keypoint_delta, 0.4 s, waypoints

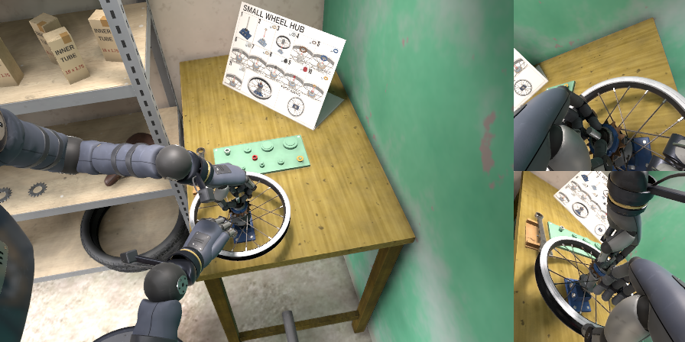R -149 782 435, 13 94 32, 36 -34 87, 40, tips 15 20 124, 21 75 125, 4 74 126, -12 75 122, -27 77 109. L -94 788 542, 9 99 -10, -84 2 -54, 4, tips 17 -32 107, 18 -59 108, 7 -43 70, -10 -40 62, -21 -39 56. Base. Camera 897, -5 77 63, 100 6 0

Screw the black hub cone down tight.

R499500500500502495504499503t500499500i500500500m500500500r500499500l500500500 L502501503498500502494500490t504476485i506523482m500500496r500500496l500499497 B500500500
